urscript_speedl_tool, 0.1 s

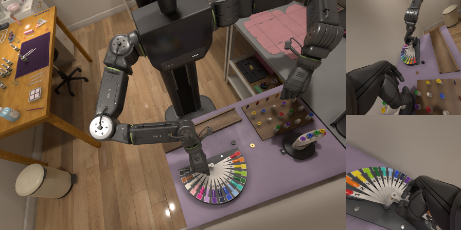R -14 745 161, 18 98 0, 14 -2 -99, 0, tips 15 29 91, 16 47 92, 5 37 58, -8 34 52, -18 33 47. L 290 599 374, 0 100 0, 59 0 81, 7, tips 14 -25 91, 15 -53 92, 6 -36 63, -8 -34 55, -18 -33 50. Base. Camera 809, -18 86 48, 98 20 0

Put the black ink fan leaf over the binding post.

speedl(in_tool([0.000, -0.005, 0.003, 0.20, -0.02, 0.01]), a=5) # right
rq_move(255) # right
set_thumb([0.000, 0.000, 0.000]) # right
set_index([0.000, 0.000, 0.000]) # right
set_middle([0.000, 0.000, 0.000]) # right
set_ring([0.000, 0.000, 0.000]) # right
set_little([0.000, 0.000, 0.000]) # right
speedl(in_tool([0.000, 0.000, 0.000, 0.00, 0.00, 0.00]), a=5) # left
rq_move(235) # left
set_thumb([0.000, 0.000, 0.000]) # left
set_index([0.000, 0.000, 0.000]) # left
set_middle([0.000, 0.000, 0.000]) # left
set_ring([0.000, 0.000, 0.000]) # left
set_little([0.000, 0.000, 0.000]) # left
set_base([0.000, 0.000, 0.00])
